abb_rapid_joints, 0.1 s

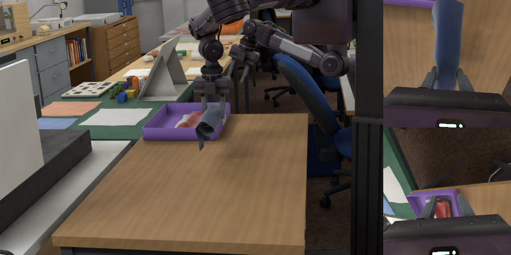R joints -3 -9 3 117 2 -94 73, 485 -193 147, 35 13 -93, -92 -15 -37, 47. L joints 90 81 -111 130 -73 -14 65, 314 310 140, 1 0 -100, -95 -32 -1, 43. Torso joints 832. Base. Camera -524 1799 618, 50 -81 -29, -86 -51 -7
T_ROB_R: MoveAbsJ [-3.0,-9.3,3.1,117.4,2.2,-93.7,72.7], vmax, fine, tool0;
T_ROB_R: g_MoveTo 46.7;
T_ROB_L: MoveAbsJ [90.1,81.3,-111.1,130.1,-73.3,-14.2,65.4], vmax, fine, tool0;
T_ROB_L: g_MoveTo 43.5;
Set_torso [831.7];
Set_base [0.0,0.0,0.0];

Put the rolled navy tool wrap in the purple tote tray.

T_ROB_L: MoveAbsJ [91.5,77.2,-108.9,130.5,-76.1,-12.4,70.5], vmax, fine, tool0;
T_ROB_L: g_MoveTo 39.6;
Set_base [-0.2,0.1,0.0];
